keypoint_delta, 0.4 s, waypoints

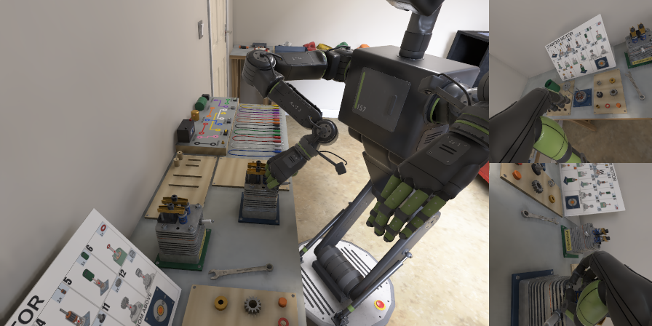R 97 536 663, -33 89 31, -74 -4 -67, 1, tips 18 37 105, 18 60 109, 7 45 63, -10 43 56, -21 42 51. L 260 313 329, 0 100 0, 90 0 43, 96, tips 15 12 123, 21 -106 124, 4 -106 125, -13 -107 122, -28 -104 102. Base. Camera 652, 1 56 83, 100 -2 0

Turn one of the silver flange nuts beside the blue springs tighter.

R500501498505500504497500497t500495501i499504500m500500501r500499500l500500500 L500500500 B500500500
